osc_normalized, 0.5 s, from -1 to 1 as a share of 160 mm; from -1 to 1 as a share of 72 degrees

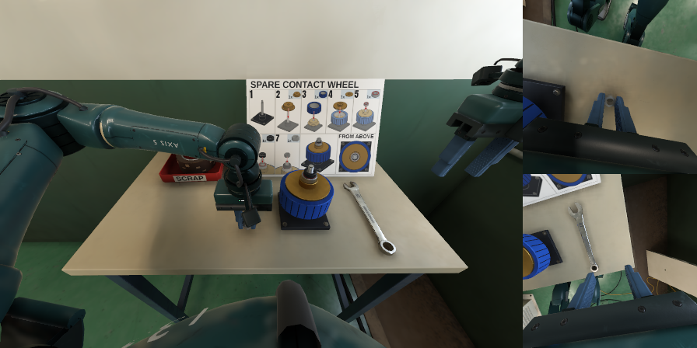R 408 -304 190, 0 0 -100, 14 -99 0, 53. L 349 80 28, -1 0 -100, -13 99 0, 18. Base. Head 8 40. Camera 114 12 384, 76 11 -64, 14 -99 0

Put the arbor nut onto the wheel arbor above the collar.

[0.000, 0.000, 0.000, 0.000, 0.000, 0.000, 0.04, 0.013, -0.017, 0.659, -0.001, -0.002, 0.052, 0.77, 0.000, 0.000, 0.000, 0.000, 0.000]
